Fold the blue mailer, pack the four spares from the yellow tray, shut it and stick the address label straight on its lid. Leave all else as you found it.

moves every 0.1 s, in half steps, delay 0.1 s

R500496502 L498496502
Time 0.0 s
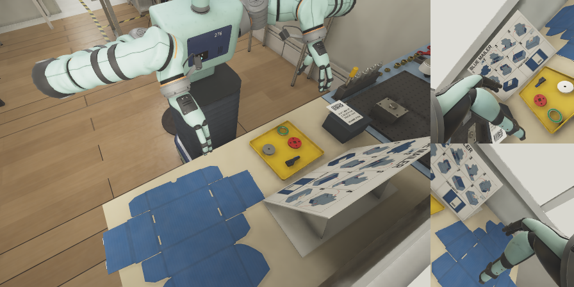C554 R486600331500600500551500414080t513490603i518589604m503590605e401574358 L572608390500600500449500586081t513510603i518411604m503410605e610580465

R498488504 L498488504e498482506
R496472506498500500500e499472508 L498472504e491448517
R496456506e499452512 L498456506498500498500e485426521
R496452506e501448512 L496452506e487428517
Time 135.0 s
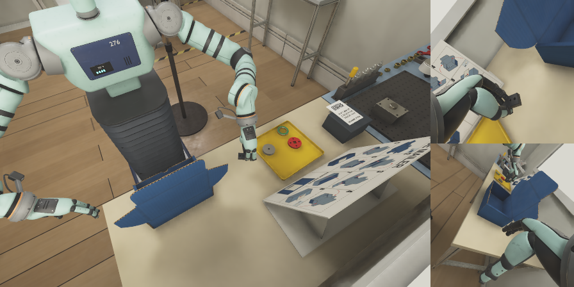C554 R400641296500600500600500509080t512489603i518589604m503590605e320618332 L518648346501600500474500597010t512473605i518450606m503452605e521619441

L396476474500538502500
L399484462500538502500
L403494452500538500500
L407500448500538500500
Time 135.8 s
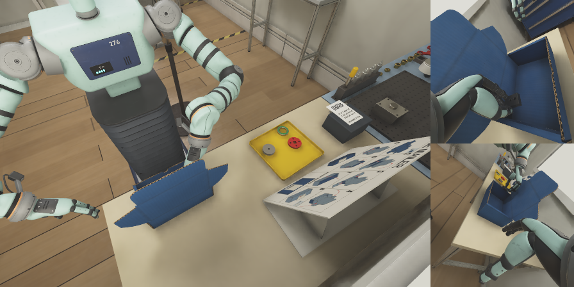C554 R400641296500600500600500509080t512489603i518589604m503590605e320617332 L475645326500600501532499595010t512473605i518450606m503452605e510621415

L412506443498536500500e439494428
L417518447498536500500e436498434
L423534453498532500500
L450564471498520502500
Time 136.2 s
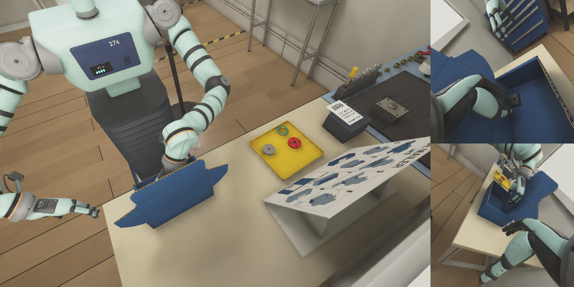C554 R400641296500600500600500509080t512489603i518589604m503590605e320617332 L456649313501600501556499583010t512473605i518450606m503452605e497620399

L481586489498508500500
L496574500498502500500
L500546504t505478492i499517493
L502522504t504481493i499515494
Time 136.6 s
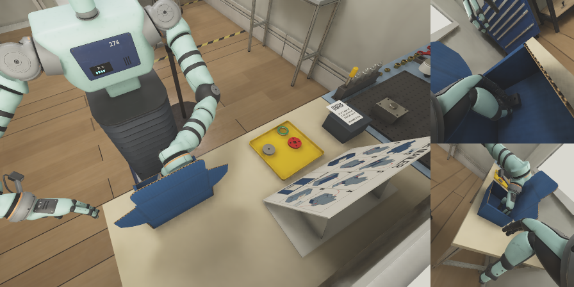C554 R400641296500600500600500509080t512489603i518589604m503590605e320617332 L451665310500600501562499579010t512473605i518450606m503452605e488625396

Lt504484495i499513495m500504498
Lt504483494
Lt504481493i500514494
Lt503482494i500514495
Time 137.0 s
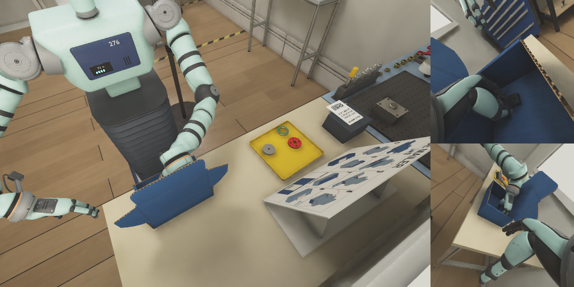C554 R399641296500600500600500509080t512489603i518589604m503590605e320618332 L451667310500600500562500579010t513474605i517450606m503452605e488626397

Lt501492498i500506498m500502499
Lt500501500i499500500m500499500
Lt500501500i499499500
Lt500501500i499498500m500498500
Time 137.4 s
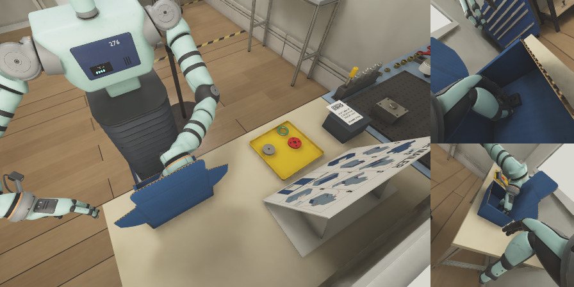C554 R400641296500600500600500509080t512489603i518589604m503590605e320618332 L451667310500600500562500579013t512476605i517449606m503451605e488626397

Lt500501500i500497500m500497500
Lt500504500i500494500m500495500
Lt500507499i500489499m500491500
Lt500508499i500489499
hold
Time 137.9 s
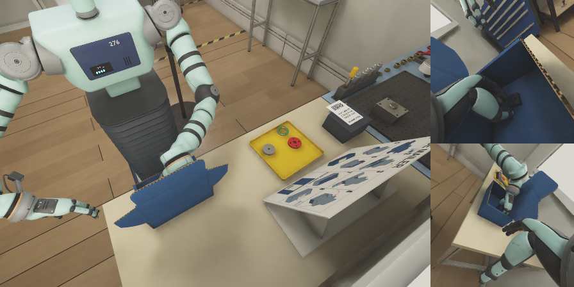C554 R400641296500600500600500509080t512489603i518589604m503590605e320618332 L451667310500600500561500579021t512478605i517444605m503446605e488626397

Li501496500
Lt501500500i501496500
Lt500497500i500499500
Lt501489499i500505500m500502500
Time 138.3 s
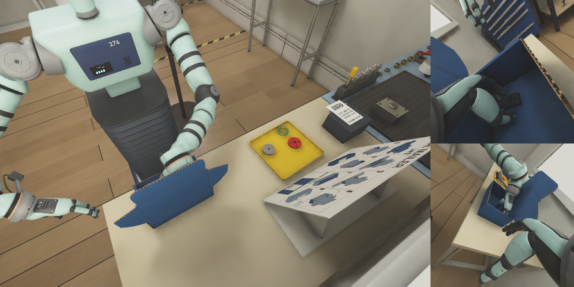C554 R400641296500600500600500509080t512489603i518589604m503590605e320618332 L451667310500600500561500579033t513484604i518436605m503441605e488627397

Lt501482497i500511499m501505499
Lt502481495i500513498m501506498
Lt499506501i500500501m500498501
L500496504
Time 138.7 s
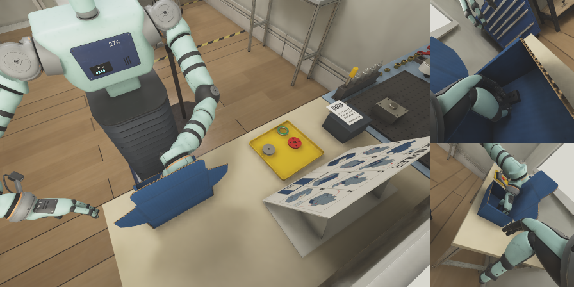C554 R400641296500600500600500509080t512489603i518589604m503590605e320618332 L451667310500600500561500579012t514469602i518444604m504445604e488627397

L502496506t499514502i500496501m500495501
Lt500506501m500498500
Lt500501500i500498500
Lt500499500
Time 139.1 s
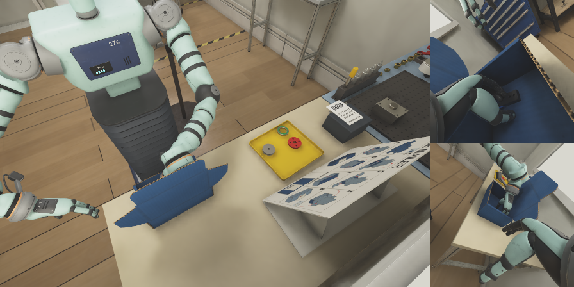C554 R400641296500600500600500509080t512489603i518589604m503590605e320618332 L452667310500600500561500579028t513481604i518441605m504441605e488627397

hold
hold
hold
hold
hold
Li500499501
hold
hold
hold
hold
hold
Li500498500
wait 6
Li500499499
hold
hold
hold
Li500501500
hold
L500482504t500505500i500495500m500495500
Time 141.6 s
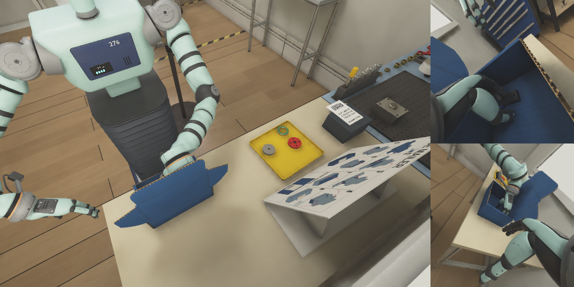C554 R400641296500600500600500509080t512489603i518589604m503590605e320618332 L452667310500600500561500579028t513481604i518440605m504441605e488627397

L502442504t500512500i500489500m500489500
L509408511500496500500t500516500i500485501m500485500
L524406529500484500500t500512500m500488500
L543426549500470500500i500494500
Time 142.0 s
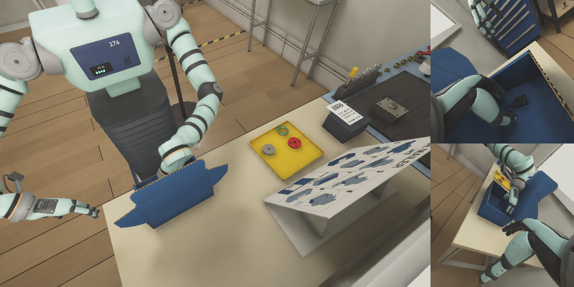C554 R400641296500600500600500509080t512489603i518589604m503590605e320617332 L452656311500600500560500580047t513491604i518431605m503431605e492623397

L560456566500460500500
L571482578502454502500
L575492581502450502500e553512579
L575494581502450500500e545510579
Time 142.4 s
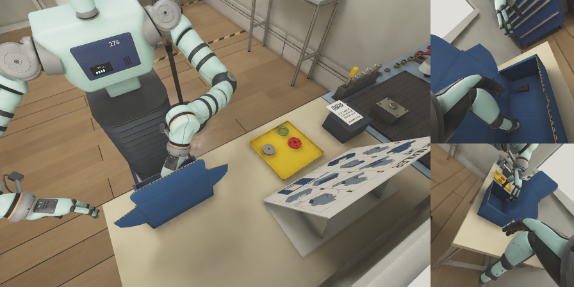C554 R400641296500600500600500509080t512489603i518589604m503590605e320618332 L464646324500600500535500593060t513497604i518425605m503424605e505622409

L575496581502450500500
L573496582502450500500
L575496581502450500500
L575496581502450500500
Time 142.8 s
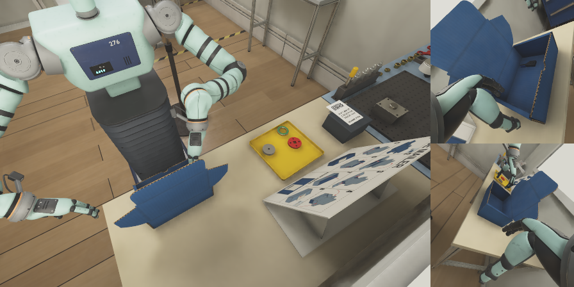C554 R400641296500600500600500509080t512489603i518589604m503590605e320617332 L481645342500600500498500600060t512497604i518425605m503424605e515623427

L577496579502450500500
L581496575502448500500e521484573
L588496567502448500500e514482565
L594498558502448500500
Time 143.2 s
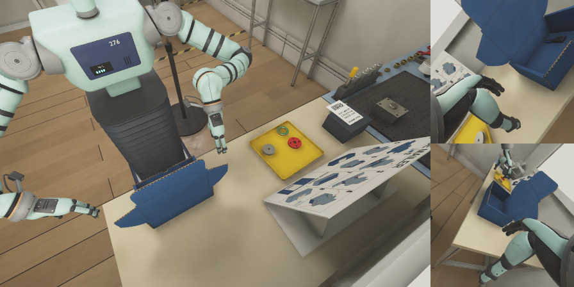C554 R400641296500600500600500509080t512489603i518589604m503590605e320618332 L498644358499600500461500592060t512497604i518425605m503424605e521619445

L597498550502448498500
L599498546502450498500
L601498544500450498500
L601498544500448498500
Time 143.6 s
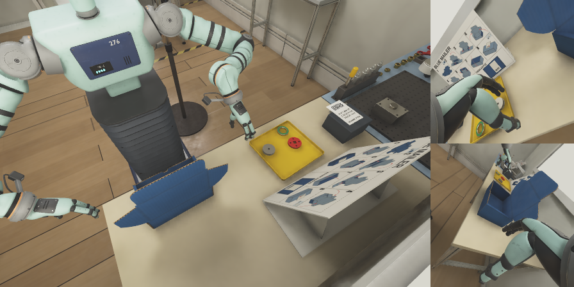C554 R400641296500600500600500509080t512489603i518589604m503590605e320617332 L519644369499600500429499570060t512497604i518425605m503424605e524614457

L603498544502448500500
L601498544502450500500
L601498544500450498500
L601498544500448498500
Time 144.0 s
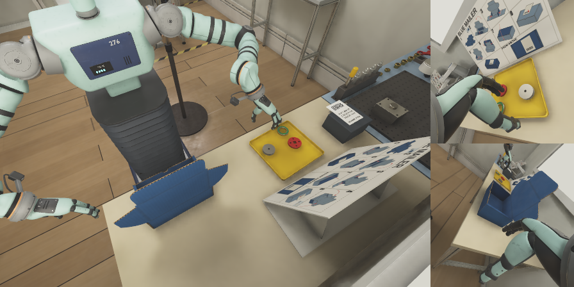C554 R400641296500600500600500509080t512489603i518589604m503590605e320617332 L541644378498600500408499539060t512497604i518425605m503424605e525609462

L601498544500448498500
L589496539502456498500
L548496523502474498500
L513498509
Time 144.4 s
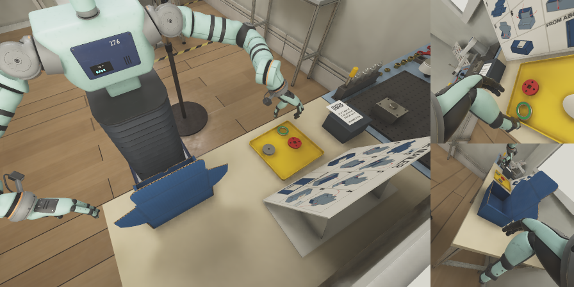C554 R400641296500600500600500509080t512489603i518589604m503590605e320617332 L563644387499600500400499503060t512497604i518425605m503424605e526606462

hold
hold
hold
hold
L500498500
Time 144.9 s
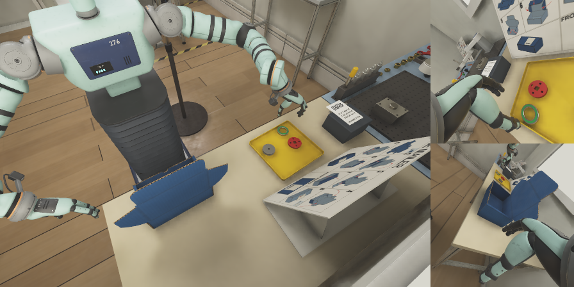C554 R400641296500600500600500509080t512489603i518589604m503590605e320617332 L564644388499600500400499499060t512497604i518425605m503424605e526606462

L498496498
L498496500
hold
hold
hold
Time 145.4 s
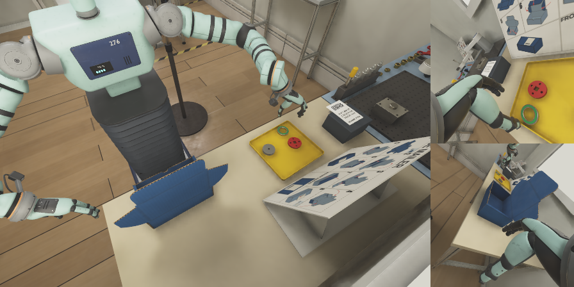C554 R400641296500600500600500509080t512489603i518589604m503590605e320617332 L565644387500600500400500499060t512497604i518425605m503424605e526606461

L494542496t500498500i500501500
L491584491t500493500i500505500m500502500
L494586492t500498500i500502500
L498570498
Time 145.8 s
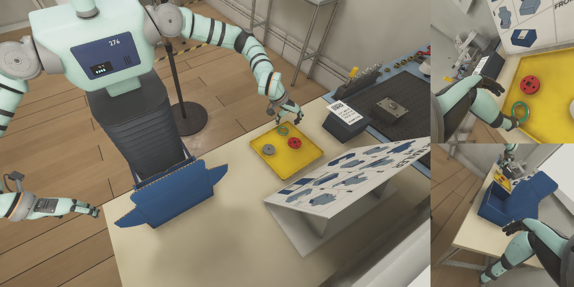C554 R400641296500600500600500509080t512489603i518589604m503590605e320617332 L564656386499600500400499499055t513494604i518427605m503425605e525611460

L498550502
L496534502
L498516502
hold
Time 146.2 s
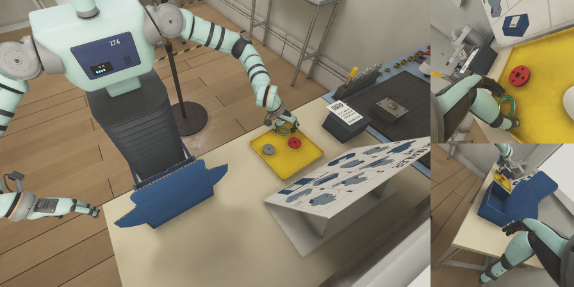C554 R400641296500600500600500509080t512489603i518589604m503590605e320617332 L564667386500600500400500499055t512495604i518427605m504426605e522617459

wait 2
Lt500497500i500504500m500503500
Lt500495500i500506500m500505500
Lt500495500
Lt500495500i500505500m500505500
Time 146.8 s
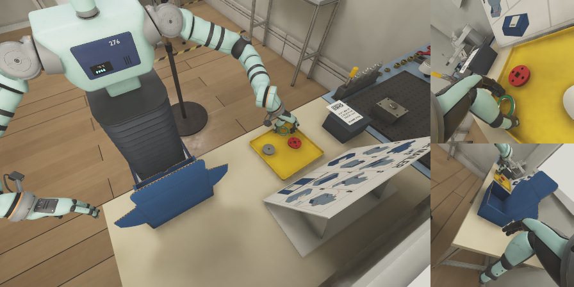C554 R400641296500600500600500509080t512489603i518589604m503590605e320617332 L564667386500600500400500499051t512493604i518430605m503428605e522617459

Lt500495500i500505500m500505500
Li500505500m500505500
Lt500496500i500505500m500505500
Lt500501500i500505500m500499500
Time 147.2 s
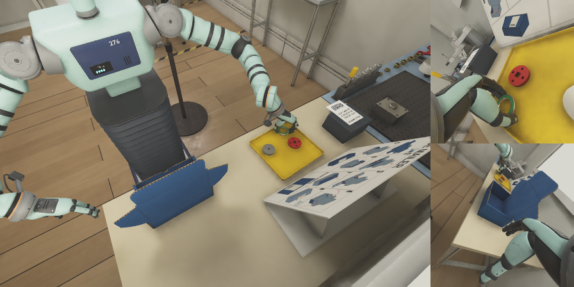C554 R400641296500600500600500509080t512489603i518589604m503590605e320617332 L564667386500600500400500499042t513489604i518435605m503434605e522617459

Lt500496500i500502500m500501500
Lt501487498i500506499m500503499
Lt501479497i500511498m500506499
Lt501479496i499513497m500507498
Lt501479496i499514497m500509498
hold
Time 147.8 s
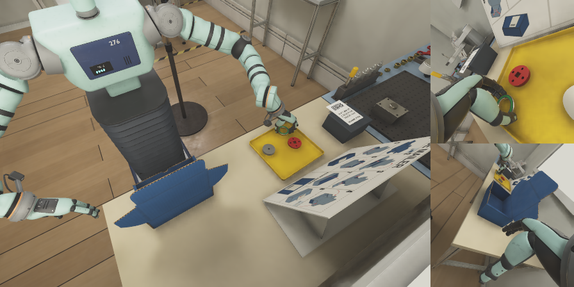C554 R400641296500600500600500509080t512489603i518589604m503590605e320617332 L564667386500600500400500499039t513486604i518436605m503434605e522617459

hold
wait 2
L473474488500516500500
L446450473500534500500
L428452464500546500500t501481496i499512498m501508499
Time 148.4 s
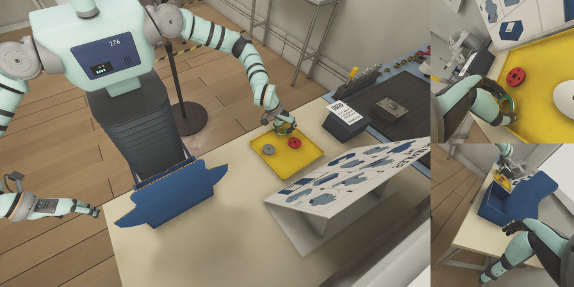C554 R400641296500600500600500509080t512489603i518589604m503590605e320617332 L560664384500600500400500508038t513487604i518437605m503434605e522616460

L415466457500554500500t501479495i499513497
L411474453500558500500m501509498
L411476453500558500500
L411476453500560502500
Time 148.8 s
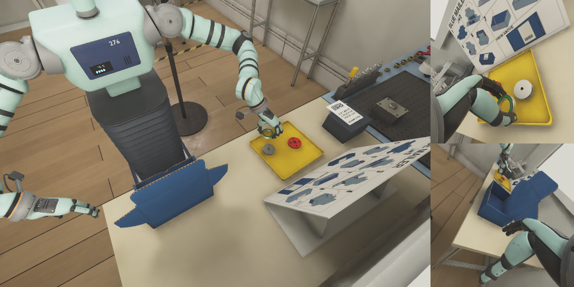C554 R400641296500600500600500509080t512489603i518589604m503590605e320617332 L542657374501600501412500547038t513487604i518437605m503434605e523614461

L411476453500560502500
L409476454498558502500
L409476454498558502500
L411474451500560500500
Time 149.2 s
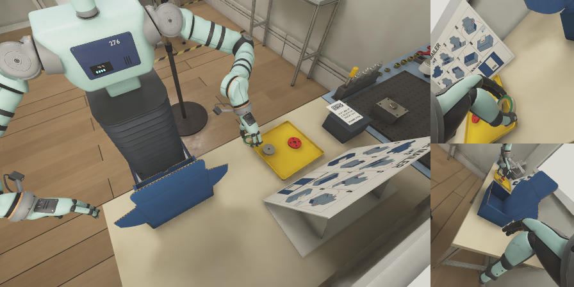C554 R400641296500600500600500509080t512489603i518589604m503590605e320617332 L522653364500600501440500580038t512487604i518437605m503434605e523615457

L409476452500560500500
L409476454498558502500
L411476453498558502500
L409476454500560502500
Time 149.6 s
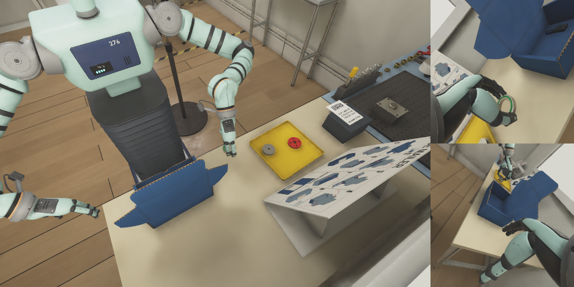C554 R400641296500600500600500509080t512489603i518589604m503590605e320617332 L502649353500600501481500598038t512487604i518437605m503434605e523616447

L409476454500560502500
L411478451500558500500e479510425
L409482454500558500500
L409490454498560502500
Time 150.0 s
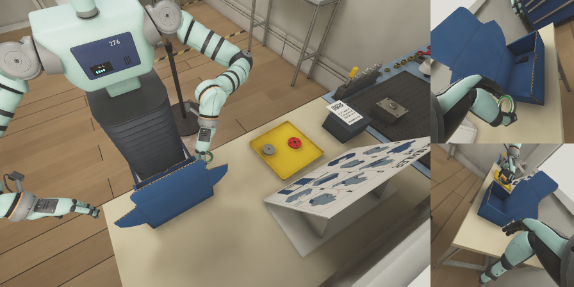C554 R400641296500600500600500509080t512489603i518589604m503590605e320617332 L483645343501600501525499597038t512487604i518437605m503434605e520617431

L409496454498560502500
L409502454498558500500
L411510453500558500500
L417524457500554500500e433514426
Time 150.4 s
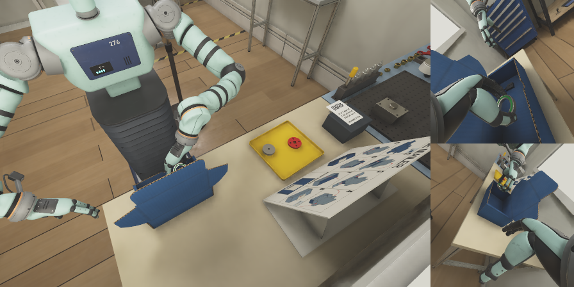C554 R400641296500600500600500509080t512489603i518589604m503590605e320617332 L462645332501600501565499576038t512487604i518437605m503434605e512618414

L428542464498548500500
L455566479498530502500
L482582493498512500500
L496570500
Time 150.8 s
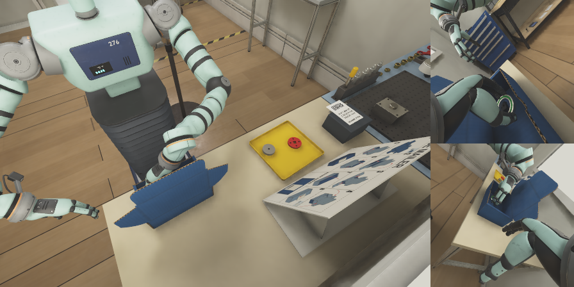C554 R399641296500600500600500509080t512489603i518589604m503590605e320617332 L449658325500600501584499554038t512487604i518437605m503434605e498622402

L502548502498500500500
L502522504
Lt500485498i500509499m501507499
hold
